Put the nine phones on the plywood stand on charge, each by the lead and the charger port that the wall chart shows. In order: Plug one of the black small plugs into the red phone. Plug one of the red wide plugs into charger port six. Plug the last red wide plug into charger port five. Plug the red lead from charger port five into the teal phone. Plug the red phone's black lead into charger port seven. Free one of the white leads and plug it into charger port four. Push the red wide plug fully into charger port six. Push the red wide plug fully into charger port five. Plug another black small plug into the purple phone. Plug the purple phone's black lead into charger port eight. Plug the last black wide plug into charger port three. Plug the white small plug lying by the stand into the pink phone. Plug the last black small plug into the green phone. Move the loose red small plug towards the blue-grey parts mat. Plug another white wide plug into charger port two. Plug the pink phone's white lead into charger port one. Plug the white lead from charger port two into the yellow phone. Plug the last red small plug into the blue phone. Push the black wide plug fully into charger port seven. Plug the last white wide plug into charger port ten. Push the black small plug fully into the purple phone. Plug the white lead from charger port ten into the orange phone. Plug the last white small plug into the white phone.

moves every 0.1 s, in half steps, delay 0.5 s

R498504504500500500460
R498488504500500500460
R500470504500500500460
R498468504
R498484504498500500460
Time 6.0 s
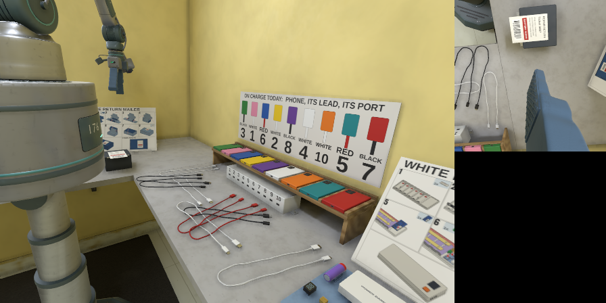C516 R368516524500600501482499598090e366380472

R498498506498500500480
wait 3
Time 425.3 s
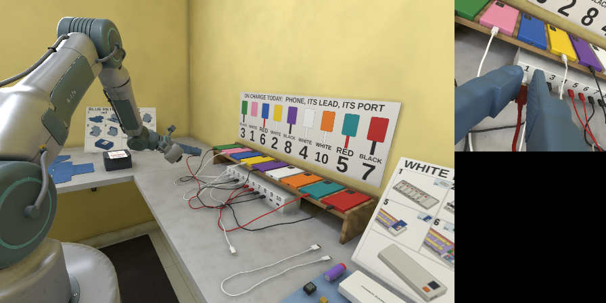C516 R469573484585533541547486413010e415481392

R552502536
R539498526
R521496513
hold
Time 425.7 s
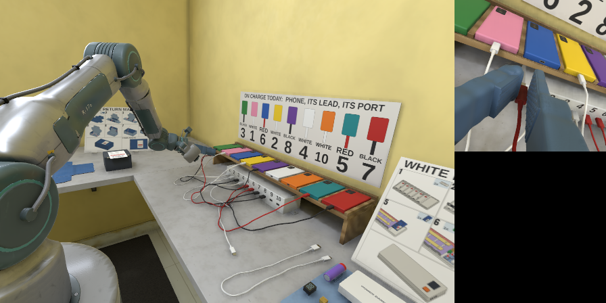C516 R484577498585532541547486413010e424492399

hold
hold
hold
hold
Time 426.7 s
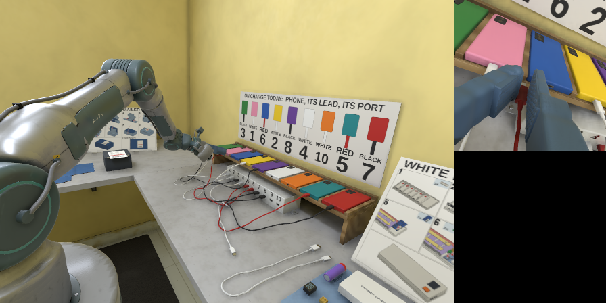C516 R494578506585531542548486414010e430500402

R546492510525498483500
R544492510525498481500
R542490508523496481500
R542492508523496483500
R526496503515498489500
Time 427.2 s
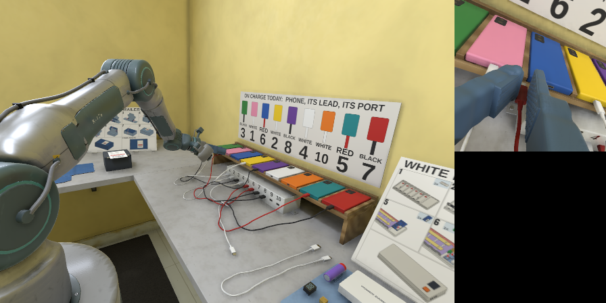C516 R495577506586529543548487413010e431501402

R508504500
R498504498
R498506498500500500504
R500512494500500500505
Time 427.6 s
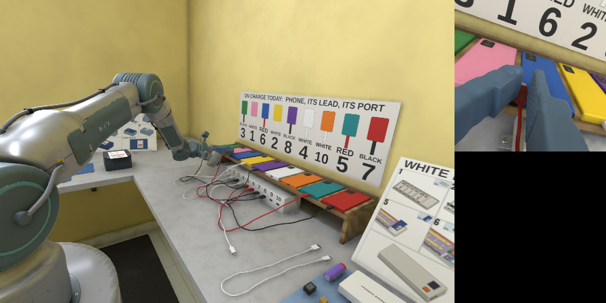C516 R505576509587510548548496413010e436509405

hold
R498514492
R496516492
R494516492
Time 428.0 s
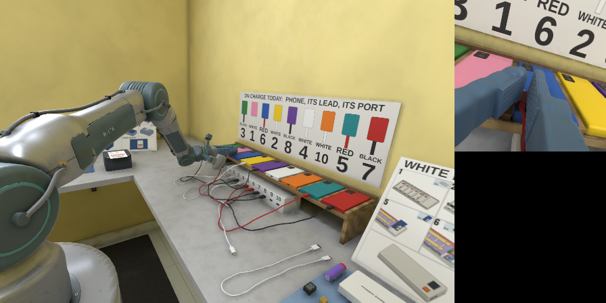C516 R508576510587503549549499413004e438514406

R492518492
hold
hold
hold
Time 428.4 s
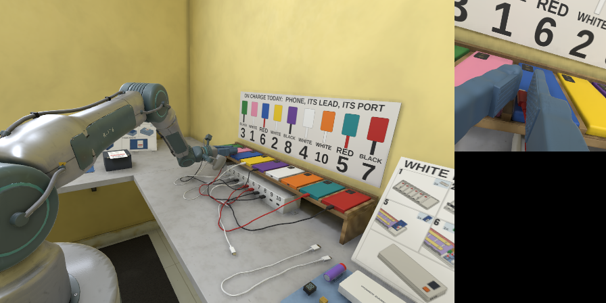C516 R508576510587501549549500413011e438515406

hold
R496510494496500500500
R500502498498500498500
R500500498
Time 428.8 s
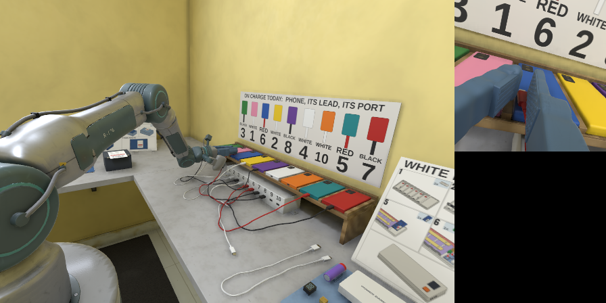C516 R508576510587501549549500413011e438515406

R502500498
R508500502
R516500507
hold
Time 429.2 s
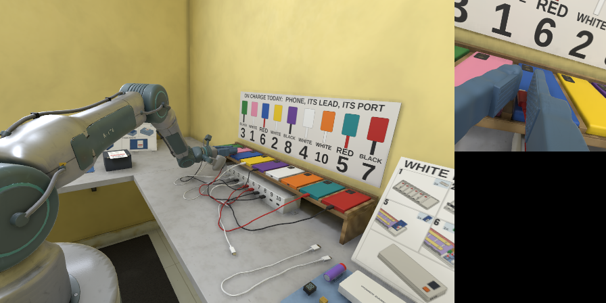C516 R508576510587500549549500413011e438515406

hold
R500500498
hold
hold
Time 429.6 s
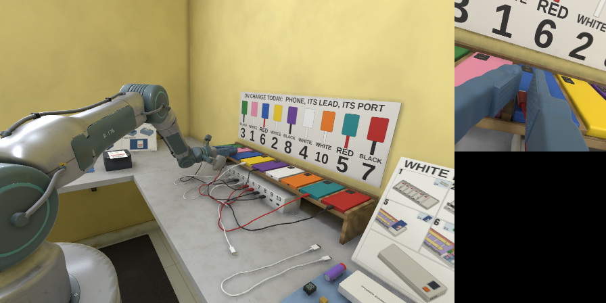C516 R508576510587500549549499413011e438515406

R496500496494500496500
R492500494490500494500
R490500492488500493500
R488500489488500495500
hold
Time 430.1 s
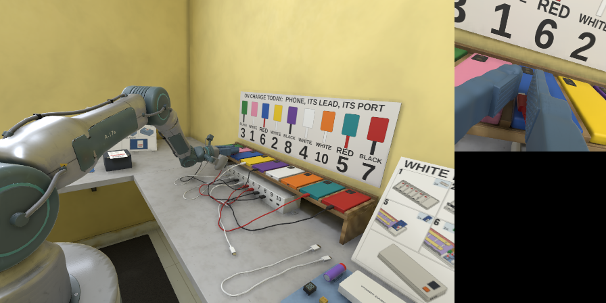C516 R510576511587500549549499413011e439516406

hold
R496500496
hold
hold
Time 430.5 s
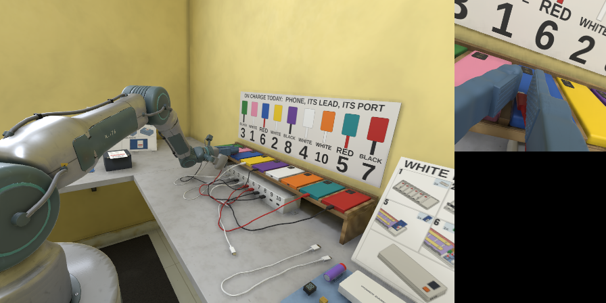C516 R510576511587499549549493413011e439516406

hold
R496502494
R496502492
R498502490
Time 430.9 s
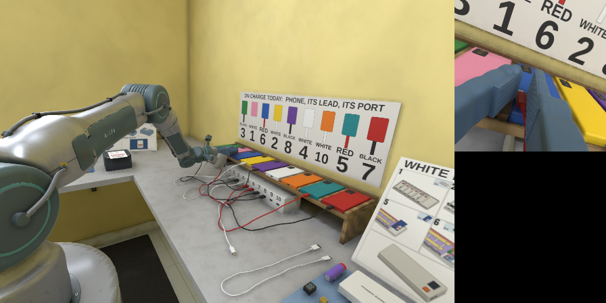C516 R509576510587500549549490413011e439515406

hold
hold
hold
hold
R496502500500500500503
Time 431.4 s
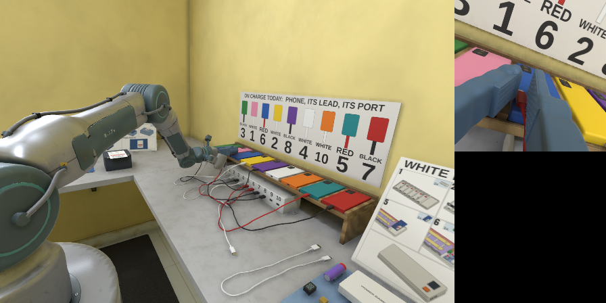C516 R509576510587500549549490413011e438515406

R496502502
hold
R498502500498500500496
R504502500
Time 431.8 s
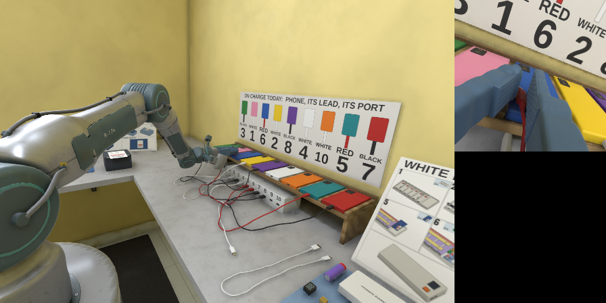C516 R509576509587500549549490413011e439515406

R508502502
R514502505
R514502505
R510502502
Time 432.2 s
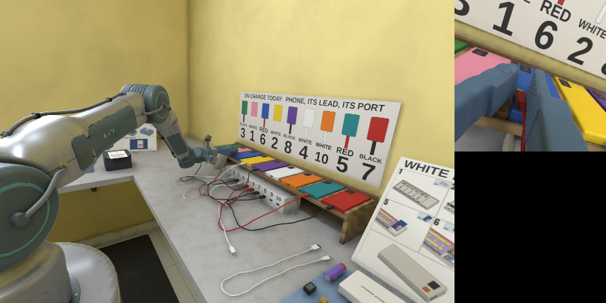C516 R509576510587499549549490413014e438515406

hold
hold
hold
R498502496500500500504
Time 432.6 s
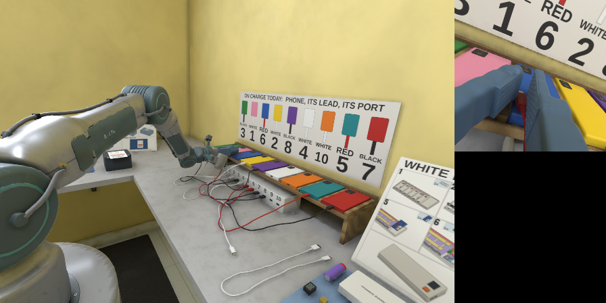C516 R510576511587499549549489413010e439516406

R496502496
R492500492
R488500489
R485502487
R483502487
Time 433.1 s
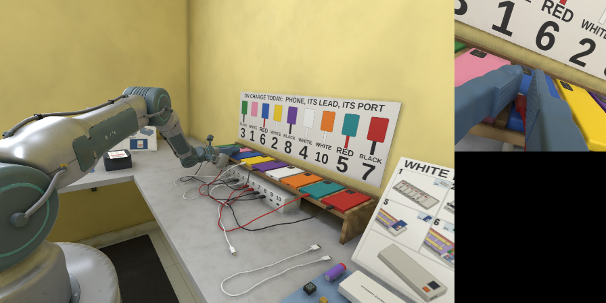C516 R511576511587500549549489413010e440517406

R486502489
hold
hold
hold
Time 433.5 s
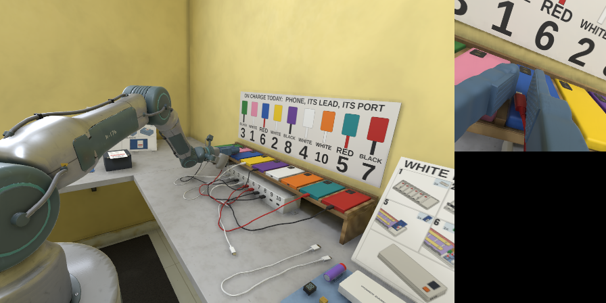C516 R510576511587499549549489413014e439516406

R496500498500500502496
hold
hold
R496500498500500500497
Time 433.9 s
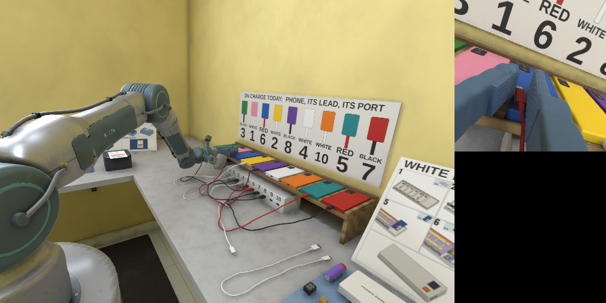C516 R509576509587499549549489413014e439515406

hold
R496502496498500500505
hold
hold
hold
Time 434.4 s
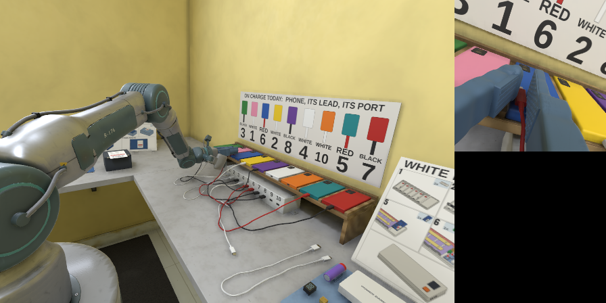C516 R509576509587500549549490413010e438515406

hold
hold
hold
R500500494500512502500
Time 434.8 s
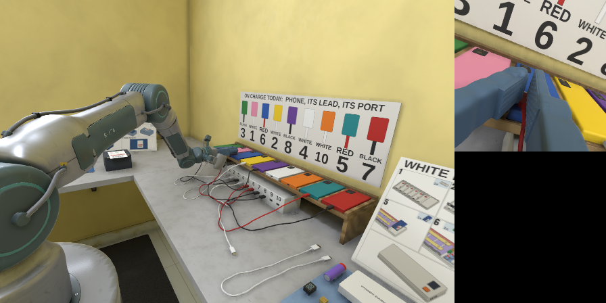C516 R508576510587499549549489413010e438515406

R504500494502524502500
R502500494502530500500
R500500492502528500500
R498500492502518500500
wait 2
